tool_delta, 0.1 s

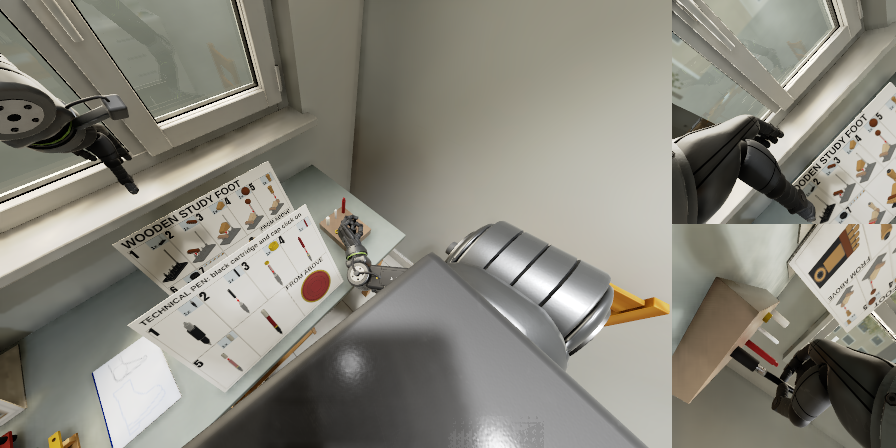R 66 606 435, 45 2 89, -89 -6 45, 0, tips 14 31 90, 16 47 92, 5 38 54, -10 36 93, -17 32 46. L -363 268 297, 0 100 0, 59 0 -81, 81, tips 13 10 103, 18 -89 104, 3 -90 105, -11 -90 102, -24 -88 86. Base. Head -36 55. Camera 711, 0 82 57, 100 0 0

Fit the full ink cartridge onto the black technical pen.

R500499500500500500501t501503499i501496498m500500500r500499499l500499501 L501499500500500500500 B500500500
